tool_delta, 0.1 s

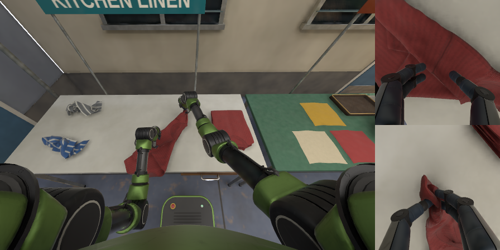R -7 745 655, 14 98 16, 74 0 -67, 0, tips 0 -12 143, 12 3 146, -12 3 145. L -211 783 401, -5 100 1, 29 1 96, 45, tips 0 32 146, 12 -30 147, -12 -30 147. Base. Head 0 55. Camera 1632, 0 82 57, 100 0 0

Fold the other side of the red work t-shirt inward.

R500500500t500527484i500475485m500480488 L498506530499498497501t500500500i500500500m500500500 B500500500 E500499
